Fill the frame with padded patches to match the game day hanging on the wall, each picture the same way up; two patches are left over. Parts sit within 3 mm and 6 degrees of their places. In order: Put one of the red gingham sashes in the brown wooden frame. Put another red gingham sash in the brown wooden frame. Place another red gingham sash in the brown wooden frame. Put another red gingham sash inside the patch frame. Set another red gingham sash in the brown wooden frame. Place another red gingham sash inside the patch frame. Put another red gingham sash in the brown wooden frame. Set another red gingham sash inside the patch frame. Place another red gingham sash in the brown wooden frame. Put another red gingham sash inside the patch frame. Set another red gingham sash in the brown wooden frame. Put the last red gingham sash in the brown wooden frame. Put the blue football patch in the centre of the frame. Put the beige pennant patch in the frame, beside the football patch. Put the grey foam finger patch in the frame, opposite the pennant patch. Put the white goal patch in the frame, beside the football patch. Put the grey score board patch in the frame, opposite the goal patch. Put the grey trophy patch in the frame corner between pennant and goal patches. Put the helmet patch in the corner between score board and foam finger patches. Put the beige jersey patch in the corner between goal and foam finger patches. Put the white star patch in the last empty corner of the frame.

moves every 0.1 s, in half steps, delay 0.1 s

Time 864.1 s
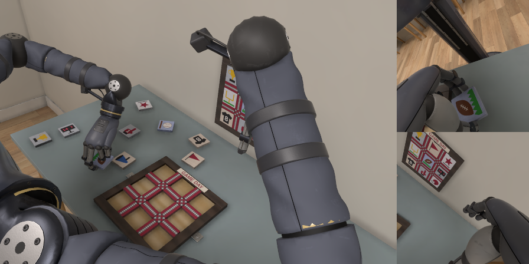C539 R534583359500600500564500577096t515488623i521606624m504606625r487607622l472604602e535578274 L440662415499600500531500595053t515490625i524422626m506422625r490459561l478460555e377599456

L614500435500420498500e551504494
L616502437500420498500e556500491
L616506437499420498500e565490487
L611508438501422496500e572478482
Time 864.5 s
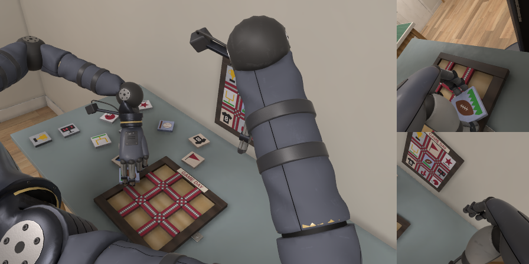C539 R534583359500600500564500577096t515488623i521606624m504606625r487607622l472604602e535578273 L465662402498600500473499596053t515490625i524422626m506422625r490459561l478460555e389599455

L597514445501432496500e573476478
L581522455501446496500e567476479
L554528472501464496500
L528526484500478498500
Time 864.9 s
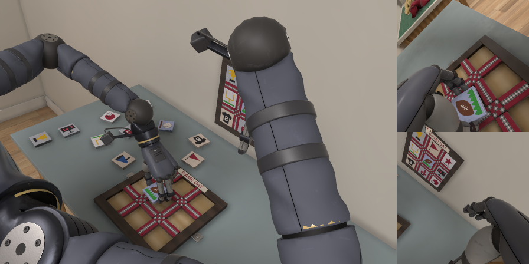C539 R534583359500600500563500577096t515488623i521606624m504606625r487607622l472604602e535578274 L484665391499600500434499575053t515490625i524422626m506422625r490459561l478460555e404595450

L510518494
hold
L500502502500500498500
hold
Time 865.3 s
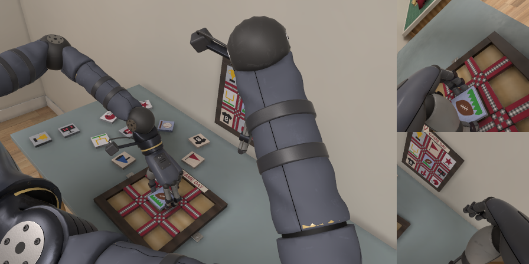C539 R534583359500600500564500577096t515488623i521606624m504606625r487607622l472604602e535578274 L486668389499600500429500570053t515490625i524422626m506422625r490459561l478460555e408594448

hold
L500502500498500500500
L500504500498500501500
L500504500
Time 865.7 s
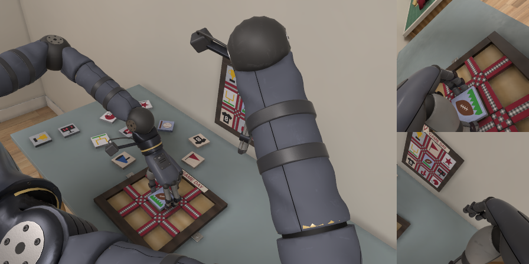C539 R534583359500600500564500577096t515488623i521606624m504606625r487607622l472604602e535578274 L486669389500600499429500570053t515490625i524422626m506422625r490459561l478460555e407595448

L500504498
hold
L500502500
hold
